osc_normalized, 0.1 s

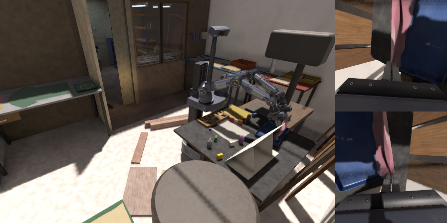R 773 -116 952, 52 0 -85, 85 1 52, 2. L 771 58 951, 52 0 -85, -85 -1 -52, 2. Base. Camera 989 -1538 1759, -64 58 -51, 67 74 0

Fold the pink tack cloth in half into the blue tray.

[0.009, 0.004, -0.035, 0.000, 0.000, 0.000, 0.98, 0.006, -0.002, -0.025, 0.000, 0.000, 0.000, 1.00, 0.000, 0.000, 0.000]
